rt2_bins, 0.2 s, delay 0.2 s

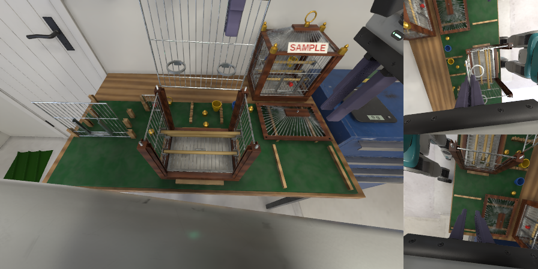R 397 -257 1102, 0 0 -100, 100 9 0, 23. L 489 -11 1217, 0 4 -100, -100 -10 0, 3. Base. Head 7 57. Camera 139 8 1350, 54 7 -84, 12 -99 0

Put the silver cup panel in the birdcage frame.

0 128 128 128 128 128 128 210 127 129 126 126 126 130 255 128 128 128 128 128
